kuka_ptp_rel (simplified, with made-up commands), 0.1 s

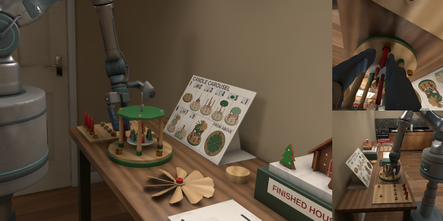R joints -8 51 114 -49 29 149, 497 -24 67, -3 -37 -93, 100 -9 0, 29. Torso joints 375. Base. Camera -234 -1080 481, 64 72 -25, 75 -66 5

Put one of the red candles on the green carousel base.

PTP_REL {A1 -0.54, A2 -1.47, A3 0.17, A4 1.89, A5 1.03, A6 -1.59}
